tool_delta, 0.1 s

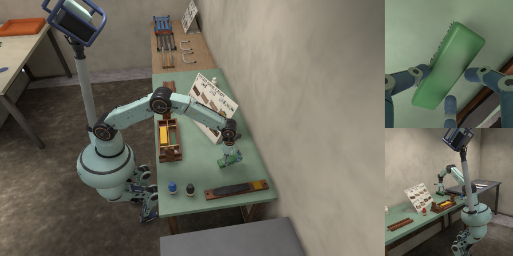R 209 1049 746, 14 99 -2, 32 -6 -95, 50, tips 0 -37 147, 26 18 145, -25 18 145. Base. Camera 1139, 0 73 69, 100 1 0

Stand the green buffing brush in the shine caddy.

R477463484493514484485t500510498i497495499m504495499 B500500500
